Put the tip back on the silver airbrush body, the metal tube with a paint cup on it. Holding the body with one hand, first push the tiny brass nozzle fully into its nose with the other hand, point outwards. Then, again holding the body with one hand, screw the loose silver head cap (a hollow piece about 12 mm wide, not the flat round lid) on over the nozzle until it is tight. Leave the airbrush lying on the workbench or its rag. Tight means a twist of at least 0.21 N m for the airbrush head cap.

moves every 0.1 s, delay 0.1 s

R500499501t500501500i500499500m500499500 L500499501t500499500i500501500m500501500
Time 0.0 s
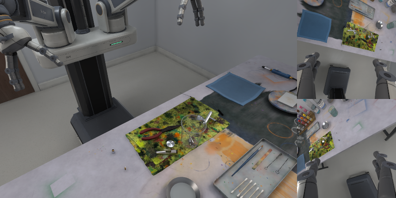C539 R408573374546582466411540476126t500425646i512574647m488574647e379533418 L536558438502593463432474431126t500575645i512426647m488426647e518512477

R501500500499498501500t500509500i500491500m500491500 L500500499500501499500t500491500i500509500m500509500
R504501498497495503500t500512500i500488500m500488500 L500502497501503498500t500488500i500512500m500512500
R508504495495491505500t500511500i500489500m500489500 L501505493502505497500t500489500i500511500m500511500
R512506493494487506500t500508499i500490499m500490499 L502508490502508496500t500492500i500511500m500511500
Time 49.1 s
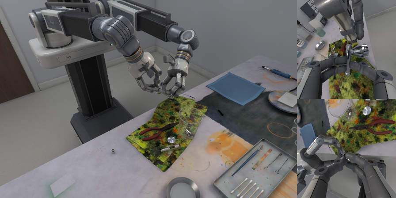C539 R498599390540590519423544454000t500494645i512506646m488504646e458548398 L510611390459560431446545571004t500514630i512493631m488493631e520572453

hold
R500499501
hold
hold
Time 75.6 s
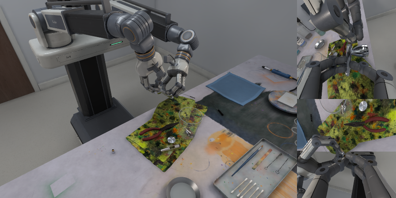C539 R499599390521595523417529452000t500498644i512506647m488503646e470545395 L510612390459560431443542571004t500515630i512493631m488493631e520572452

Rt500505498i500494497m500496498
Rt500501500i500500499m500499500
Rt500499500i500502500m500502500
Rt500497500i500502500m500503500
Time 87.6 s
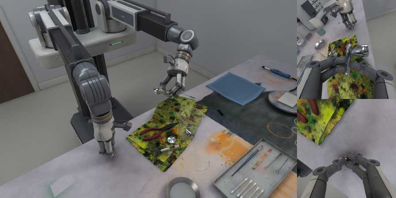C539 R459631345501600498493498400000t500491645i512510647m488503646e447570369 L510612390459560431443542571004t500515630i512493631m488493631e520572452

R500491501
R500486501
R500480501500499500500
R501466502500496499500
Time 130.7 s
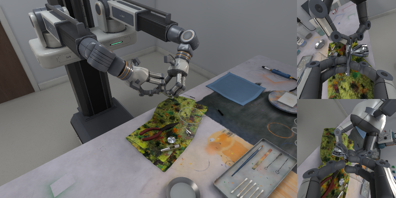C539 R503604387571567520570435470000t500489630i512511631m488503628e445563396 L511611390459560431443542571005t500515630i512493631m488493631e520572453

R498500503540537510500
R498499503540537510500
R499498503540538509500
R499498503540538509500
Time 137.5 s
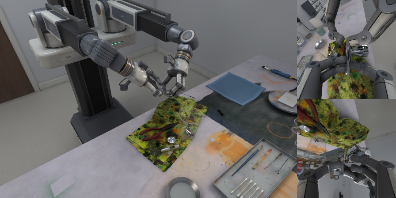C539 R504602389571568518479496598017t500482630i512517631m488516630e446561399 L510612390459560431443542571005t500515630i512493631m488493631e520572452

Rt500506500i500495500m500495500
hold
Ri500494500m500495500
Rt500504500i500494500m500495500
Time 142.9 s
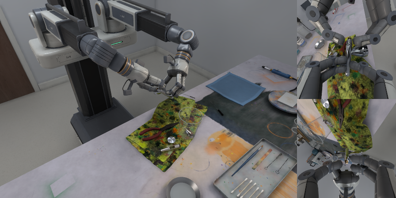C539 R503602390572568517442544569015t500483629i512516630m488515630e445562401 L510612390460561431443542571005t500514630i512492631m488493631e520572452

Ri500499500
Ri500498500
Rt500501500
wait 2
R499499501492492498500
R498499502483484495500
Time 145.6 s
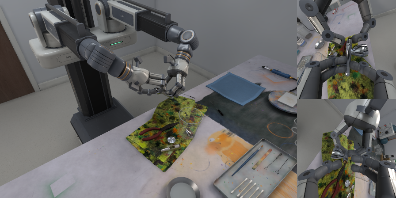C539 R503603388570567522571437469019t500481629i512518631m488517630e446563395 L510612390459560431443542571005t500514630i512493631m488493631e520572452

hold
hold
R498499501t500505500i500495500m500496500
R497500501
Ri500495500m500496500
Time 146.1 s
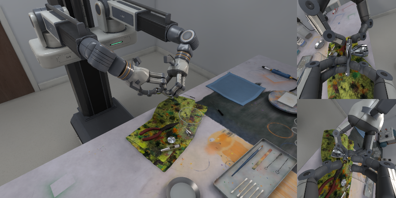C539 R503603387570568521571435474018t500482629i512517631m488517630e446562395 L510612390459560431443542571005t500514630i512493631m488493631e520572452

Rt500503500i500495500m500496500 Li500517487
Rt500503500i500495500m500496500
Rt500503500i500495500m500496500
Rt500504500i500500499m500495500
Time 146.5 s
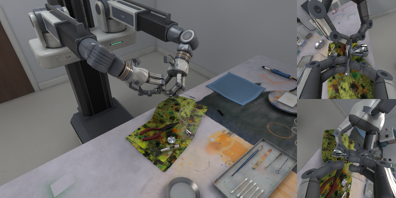C539 R502604387570568521571435474007t500487629i512511631m488512630e445563395 L510612390459560431443542571005t500514630i512493631m488493631e520572452

Rt500499500i500501499
Rm500495500
Rt500501499i500498499m500500499
R499499501501500500500t500505497i500495498m500498498
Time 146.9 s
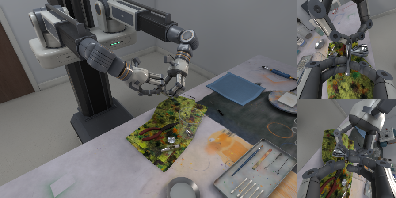C539 R502604387570568521571435474004t500488630i512512631m488507630e445563395 L510612390459560431443542571005t500514630i512493631m488493631e520572452

R499499501507506501500t500508496i500493497m500497498
R498499502514513503500m500497498
R498500502522521506500i500492497
R498500503529527508500t500507496i500491496m500498499
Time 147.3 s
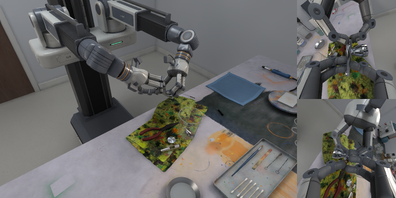C539 R502604388571567522569442457001t500489629i512512631m488504628e445563395 L510612390459560431443542571005t500514630i512493631m488493631e520572452

R498500503533530508500
R498499503533531508500t500508495m500498500
R498499504533531509500i500490495
R499499504534531509500
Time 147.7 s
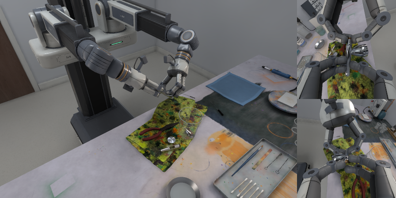C539 R501604388572566522545480413000t500490630i512512631m488502627e444564396 L510612390459560431443542571005t500514630i512492631m488493631e520573452

R499499504534531508500
R499499504533531508500
R499498504533531509500
R500497504534531509500
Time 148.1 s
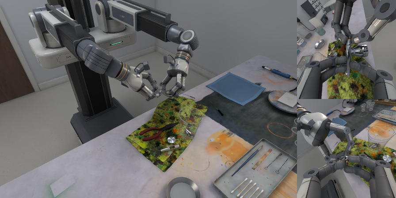C539 R501604389573565521507523403000t500490630i512512631m488502628e442565398 L510612390459560431443542571005t500515630i512493631m488493631e520573452

R501497503534531509500
R501497503533531508500
R501497503533531508500
R501497503533531509500
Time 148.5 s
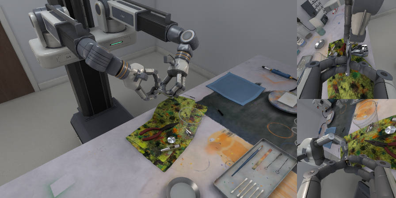C539 R501604390574565519463562431000t500490630i512512631m488502628e442564400 L510612390459560431443542571005t500515630i512493631m488493631e520572452

R501497502534531509500
R501497502534531508500
R501497501533531508500
R502496501533531509500
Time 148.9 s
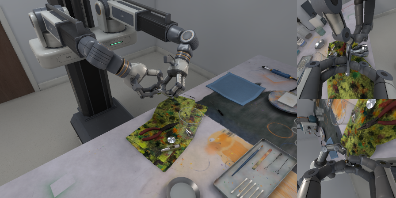C539 R502603391573566517434575497000t500490630i512512631m488502628e443563401 L510612390459560431443542571005t500515630i512493631m488493631e520573452

R502496500533531509500
R502497500532530508500
R501498500527525506500
R501498500520518505500
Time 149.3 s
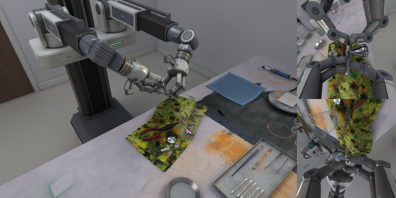C539 R503602390572567516437553557000t500490630i512512631m488502628e444562401 L510612390459560431443542571005t500515630i512493631m488493631e520572452

R500498500511510503500
hold
hold
Rt500506496i500491496
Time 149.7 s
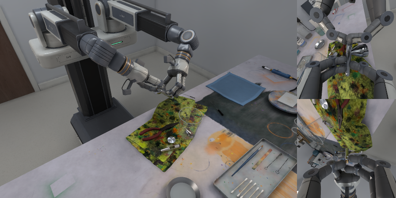C539 R503602390572568517443542571000t500490630i512512631m488502628e445561401 L510612390459560431443542571005t500515630i512493631m488493631e520573452

Rt500502499i500497499
Rt500499500i500501500m500501500
Rt500498500i500502500m500502500
Rt500496500i500504500m500504500
Rt500495500i500505500m500505500
Rt500495500m500511502
R499499501i500501500
Ri500500499m500508502 Lt500482488i500517488
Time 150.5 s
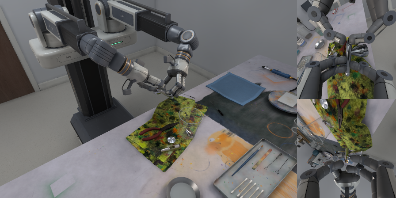C539 R503602390572568517443542571008t500486630i512516631m488506628e445561401 L510612390459560431443542571005t500515630i512493631m488493631e520572452

Ri500499499
hold
hold
R499498501499499499500m500501501
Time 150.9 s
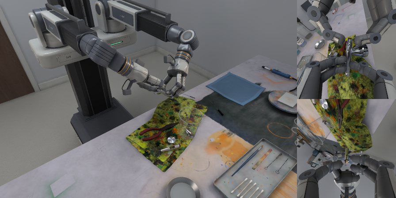C539 R503602390572568517443543571015t500483630i512516631m488515630e445562401 L510612390459560431443542571005t500515630i512493631m488493631e520572452

R499498502492493498500
R499499502484485496500
R498500502473475493500
R497500502465468491500
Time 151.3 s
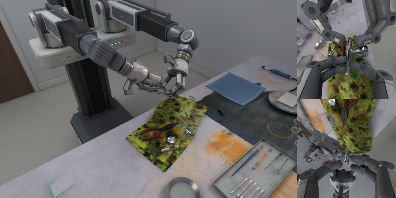C539 R503602391572567517436555554016t500483630i512516631m488516631e445562401 L510612390459560431443542571005t500515630i512493631m488493631e520572452

R497500502461464490500
R497501502461463490500
R497501501461463490500
R497501500461464489500
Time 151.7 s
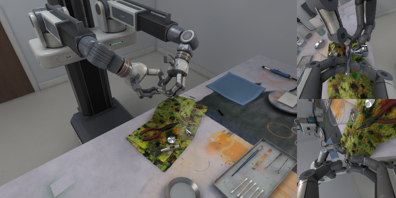C539 R502603391573566518434575492016t500483630i512516631m488516631e443563401 L510612390459560431443542571005t500515630i512493631m488493631e520572452

R498501499460464489500
R498501499460463490500
R498500499460463490500
R498500498461463490500
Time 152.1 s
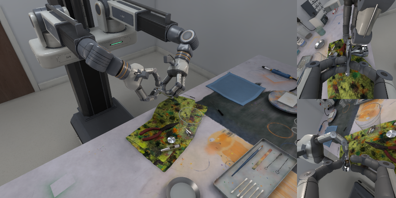C539 R501604390573565520474553419016t500483630i512516631m488516631e443564400 L510612390459560431443542571005t500515630i512493631m488493631e520572452

R499500498461464490500
R499499498460464490500
R500499498460463490500
R500498498462464490500
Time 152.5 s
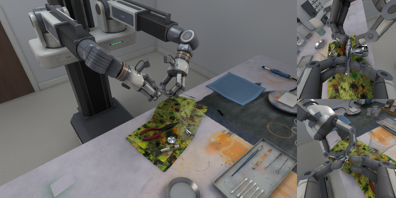C539 R501604389573566521521508403016t500483630i512516631m488516631e443565398 L510612390459560431443542571005t500515630i512493631m488493631e520572452

R500498498469471492500
R500498499477479494500
R500498500487488496500
hold
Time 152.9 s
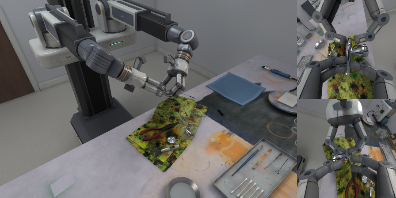C539 R501604388571567522558461428016t500483630i512516631m488516631e444564396 L510612390459560431443542571005t500515630i512493631m488493631e520572452

hold
hold
Rt500505500i500495500m500495500
hold
Rt500505500i500495500m500495500
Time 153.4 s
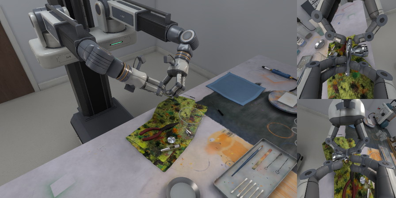C539 R502604388572566522559460430014t500484630i512515631m488515631e444564396 L510612390459560431443542571005t500515630i512493631m488493631e520572452

Rt500504500i500495500m500495500
Rt500503500i500499500m500495500
Rt500504500m500495500
Rt500500499i500498499m500499500
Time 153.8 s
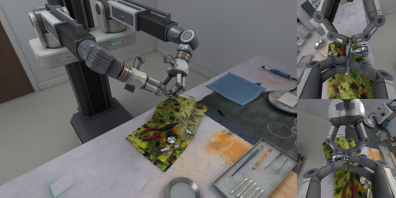C539 R502604388572566522559460430004t500489630i512511631m488509631e444564396 L510612390459560431443542571005t500515630i512493631m488493631e520573452

Rt500503497i500495497m500498498
Rt500505495i500492496m500497497
Rt500507495i500492496m500496497
Rt500508495i500491496m500496498
Ri500490496
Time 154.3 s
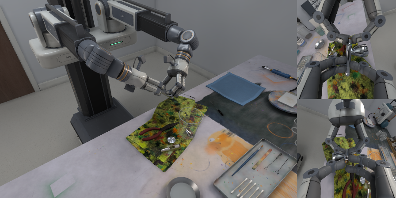C539 R502604388572566522559460430001t500489629i512512631m488504628e444564396 L510612390459560431443542571005t500515630i512493631m488493631e520572452

Rm500498499
Rt500508495
R499499502504503501500
R499499502510509503500
R499499503519518505500
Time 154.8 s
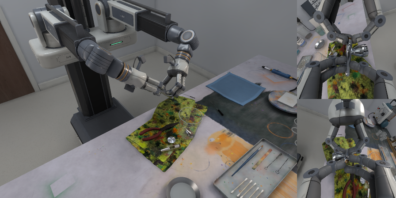C539 R501604388572566522558461428000t500490630i512512632m488502627e444564396 L510612390459560431443542571005t500515630i512493631m488493631e520573452

R499499503527526507500
R499499504533530509500i500489495m500499500
R499499504535532509500
R499498504535532509500
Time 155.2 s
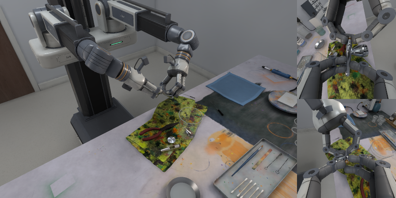C539 R501604389572566521532496405000t500490630i512512632m488502627e443564397 L510612390459560431443542571005t500515630i512493631m488493631e520573452

R500498504535532509500
R500497504535532509500
R501497504535533509500
R501497504535533509500
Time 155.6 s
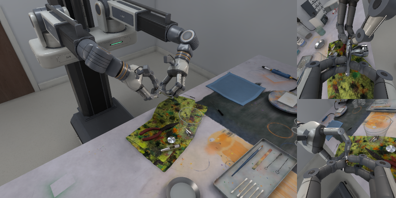C539 R501604390573565520485545412000t500490630i512512632m488501627e443564399 L510612390459560431443542571005t500515630i512493631m488493631e520573452

R501497503535532509500
R501497502535532509500 Lt500481487i500516489
R502496502535532509500
R502496502535532509500
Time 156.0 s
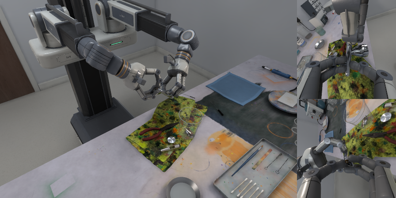C539 R502603391573565518445573460000t500490630i512512632m488501627e443564400 L510612390459560431443542571005t500515630i512493631m488493631e520573453

R502496501535532509500
R502497500535533509500
R502497500535533509500
R502497500531529508500
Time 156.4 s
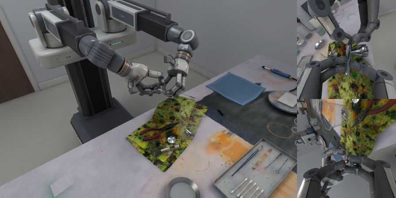C539 R503602391573567517432568527000t500490630i512512632m488501627e444562401 L511612390459560431443542571005t500515630i512493631m488493631e520573453

R501497500525522506500
R501498500516514504500
R500498501507507502500
hold
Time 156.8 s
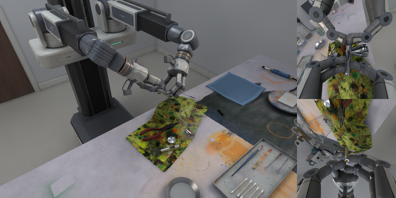C539 R503602390572567517442544569000t500490630i512512632m488501627e445562400 L511612390459560431443542571005t500515630i512493631m488493631e520573453

hold
R500499501
Rt500504498i500494497
Rt500499500i500499500
Rt500498500i500502500m500502500
Rt500497500i500503500m500503500
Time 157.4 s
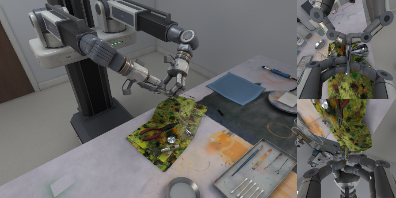C539 R503602390572568517443542571000t500490630i512512632m488501627e445561401 L511612390459560431443542571005t500515630i512493631m488493631e520573452

Rt500496500i500505500m500505500
Rt500494500i500506500m500510502
Rt500496499i500502499m500510502
Ri500500499m500509502
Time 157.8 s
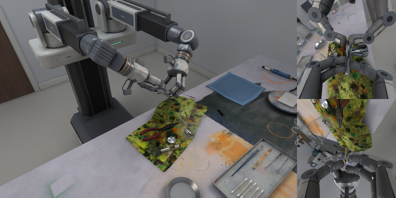C539 R503602390572568517443542571008t500485630i512516632m488506628e445561401 L510612390459560431443542571004t500514630i512493631m488493631e520572452

Rm500505502
Rm500503501
hold
hold
R499498501496496499500
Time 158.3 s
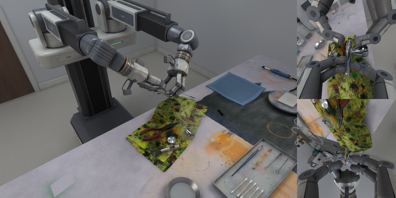C539 R503602390572568517443542570015t500483629i512516631m488515630e445561401 L510612390459560431443542571004t500514630i512493631m488493631e520572452

R499499502489489497500
R498499502479480494500
R497500502469471492500
R497500502463466490500
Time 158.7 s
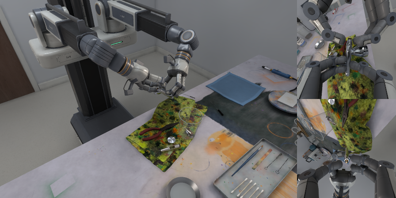C539 R503602391572567518436555554016t500483629i512516631m488515630e445562401 L510612390459560431443542571004t500514630i512493631m488493631e520572452

R497501502461464490500
R497501501460463490500
R497500501460463490500
R497500500461463489500
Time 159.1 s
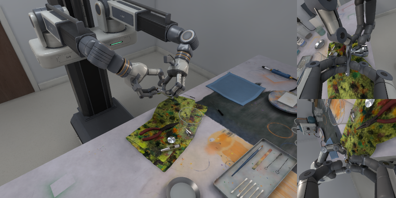C539 R502603391573566518436575482016t500483629i512516631m488515630e444563401 L510612390459560431443542571004t500515630i512493631m488493631e520572452

R498501499461463489500
R498501498460464490500
R498500499460464490500
R498500499461463490500
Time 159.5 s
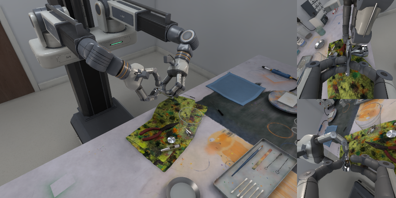C539 R502604390573565520468558425016t500483629i512516631m488515630e443564399 L510612390459560431443542571004t500514630i512493631m488493631e520572452

R499500498461463490500
R500499497460463490500
R500498498460463490500
R501498499465467491500
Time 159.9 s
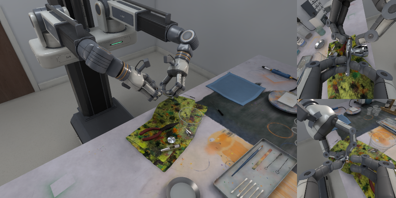C539 R501604389572566521521508403016t500483629i512516631m488515630e443564397 L510612390459560431443542571004t500514630i512493631m488493631e520572452

R501498499473474492500
R500498500482484495500
R499498500492493498500
hold
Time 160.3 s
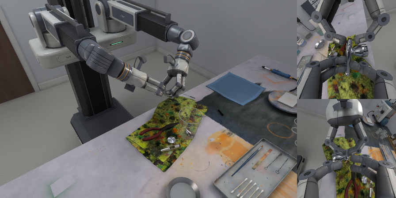C539 R502604388571567522557463427016t500483629i512516631m488515630e444564396 L510612390459560431443542571004t500514630i512493631m488493631e520572452

hold
hold
Rt500505500i500494499m500496500
hold
Ri500495500m500495501
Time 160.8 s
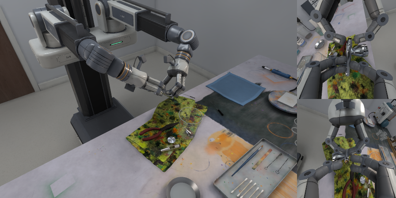C539 R502604388571567522559460430014t500484629i512515631m488515630e444564396 L510612390459560431443542571004t500514630i512493631m488493631e520572452

Rt500503500i500495500m500495500
Rt500503500i500501500m500495500
Ri500501500m500495500
Rt500499500i500499499m500500499
